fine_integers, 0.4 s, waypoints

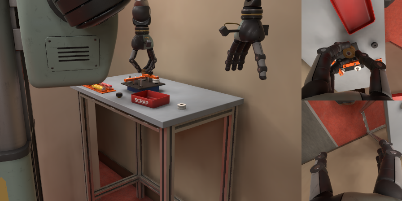R 563 61 183, 0 0 -100, 0 100 0, 126, tips 0 -75 145, 23 74 147, 0 74 147, -23 74 147. L 357 506 121, 1 0 -100, -100 5 -1, 26, tips 0 16 143, 23 -12 144, 0 -28 148, -23 -11 144. Base. Camera 24 -720 353, 27 92 -28, 96 -29 -1
56286,6113,18299,-6,-31390,40,12610,0,-7531,14509,2303,7364,14674,0,7364,14674,-2303,7364,14674,35653,50612,12079,-21669,22707,-128,2641,0,1581,14268,2303,-1161,14354,0,-2831,14806,-2303,-1092,14388,0,0,0

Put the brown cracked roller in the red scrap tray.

56267,6101,18333,-6,-31396,51,12610,0,-7528,14510,2303,7360,14675,0,7360,14675,-2303,7360,14675,35526,42845,9694,-11585,29189,-15,1321,0,1954,14401,2303,-1972,14605,0,-1611,14513,-2303,-1864,14610,-9,7,7
